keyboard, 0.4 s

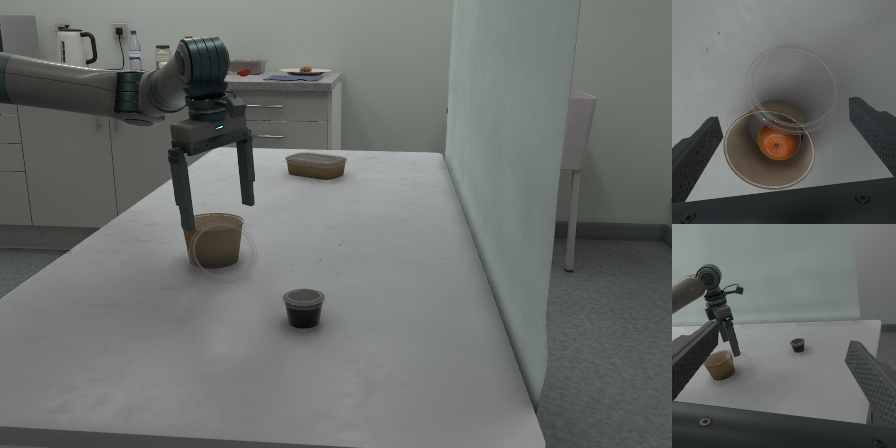R -605 104 691, 93 7 37, 32 36 -88, 128. L -201 318 1119, 5 99 10, -63 11 -77, 128. Camera 435, 0 29 96, 100 -1 0

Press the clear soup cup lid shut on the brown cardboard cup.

L> d7 f8 s19 i6 e12 j7
